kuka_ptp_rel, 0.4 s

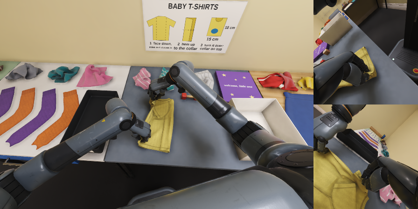R joints 25 33 -22 98 68 -73 -41, 576 -129 110, 3 9 -100, 31 94 9, 0, tips 17 43 121, 24 57 124, 6 56 124, -13 51 121. L joints 32 34 -58 114 61 -76 -39, 397 -4 49, 6 18 -98, 31 93 19, 0, tips 17 -45 121, 25 -59 124, 6 -58 124, -13 -54 121. Torso joints 696. Base. Head -14 53. Camera 122 -19 663, 59 -15 -79, -25 -97 0

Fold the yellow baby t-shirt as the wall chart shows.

R: PTP_REL {A1 -4.93, A2 0.58, A3 3.63, A4 -0.80, A5 4.15, A6 3.38, A7 -6.67}
L: PTP_REL {A1 2.48, A2 -2.90, A3 -3.34, A4 -0.76, A5 -3.25, A6 -3.10, A7 3.59}
